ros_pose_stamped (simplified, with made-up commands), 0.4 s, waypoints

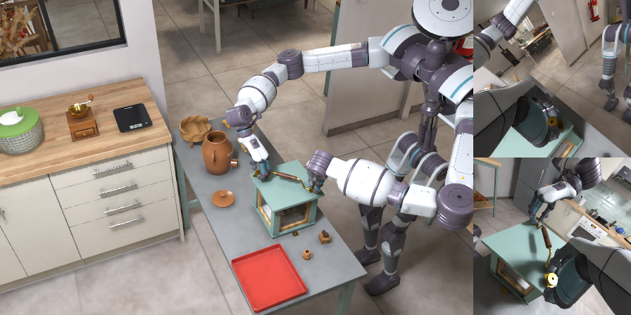R 738 -84 228, -1 -2 -100, -17 98 -2, 34, tips 21 31 153, 34 85 155, 9 86 154. L 564 91 228, -1 2 -100, 32 95 2, 18, tips 21 -39 153, 34 -77 154, 9 -77 154. Base. Camera 1319 1167 1514, -27 -70 -66, -93 37 -1
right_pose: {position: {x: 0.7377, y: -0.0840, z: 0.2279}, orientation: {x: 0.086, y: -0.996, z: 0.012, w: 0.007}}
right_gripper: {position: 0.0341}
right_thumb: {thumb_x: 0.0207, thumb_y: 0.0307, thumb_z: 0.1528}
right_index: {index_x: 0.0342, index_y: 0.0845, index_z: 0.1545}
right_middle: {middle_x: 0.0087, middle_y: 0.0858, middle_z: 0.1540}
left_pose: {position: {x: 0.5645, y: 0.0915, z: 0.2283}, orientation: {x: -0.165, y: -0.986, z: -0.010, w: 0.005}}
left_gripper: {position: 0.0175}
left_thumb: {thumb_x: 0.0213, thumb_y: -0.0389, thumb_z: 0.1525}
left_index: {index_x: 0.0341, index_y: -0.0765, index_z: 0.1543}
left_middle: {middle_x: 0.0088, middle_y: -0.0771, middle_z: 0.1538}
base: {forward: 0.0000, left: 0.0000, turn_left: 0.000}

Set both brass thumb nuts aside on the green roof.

right_pose: {position: {x: 0.7365, y: -0.0817, z: 0.2253}, orientation: {x: -0.224, y: -0.975, z: 0.002, w: 0.003}}
right_gripper: {position: 0.0345}
right_thumb: {thumb_x: 0.0209, thumb_y: 0.0303, thumb_z: 0.1528}
right_index: {index_x: 0.0342, index_y: 0.0853, index_z: 0.1546}
right_middle: {middle_x: 0.0088, middle_y: 0.0854, middle_z: 0.1539}
left_pose: {position: {x: 0.5649, y: 0.0919, z: 0.2288}, orientation: {x: 0.147, y: -0.989, z: -0.002, w: -0.003}}
left_gripper: {position: 0.0033}
left_thumb: {thumb_x: 0.0240, thumb_y: -0.0577, thumb_z: 0.1465}
left_index: {index_x: 0.0322, index_y: -0.0667, index_z: 0.1514}
left_middle: {middle_x: 0.0083, middle_y: -0.0676, middle_z: 0.1498}
base: {forward: 0.0001, left: 0.0001, turn_left: 0.000}
